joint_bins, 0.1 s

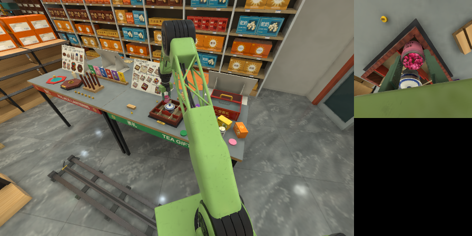R joints 0 50 86 0 44 -22, 971 -5 71, 0 0 -100, 37 -93 0, 51. Torso joints 619. Base. Head -16 43. Camera 20 172 746, 70 -20 -69, -28 -96 0

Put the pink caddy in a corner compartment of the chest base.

128 128 128 128 127 128 111 128 128 128 128 128 128
